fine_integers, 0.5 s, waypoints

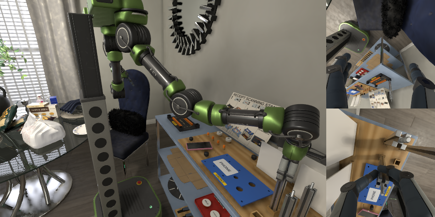R 400 -781 176, 0 0 -100, -97 -24 0, 4, tips 0 -12 144, 12 2 144, -12 16 146. L 242 560 254, 16 -29 -94, 88 48 0, 126, tips 0 75 145, 12 -74 147, -12 -74 147. Base. Camera -157 -971 582, 43 84 -34, 89 -46 -2
39950,-78093,17613,-24773,19299,43,384,0,-1197,14376,1152,166,14369,-1151,1628,14647,24167,56001,25402,14439,24457,-2456,12610,0,7515,14545,1151,-7409,14653,-1152,-7409,14653,0,0,0

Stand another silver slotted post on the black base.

40346,-72116,24086,-25956,17890,-216,21,0,411,13572,1152,-442,14157,-1151,-371,13753,24155,55990,25408,14454,24418,-2480,12610,0,7519,14542,1151,-7410,14652,-1151,-7410,14652,38,91,3
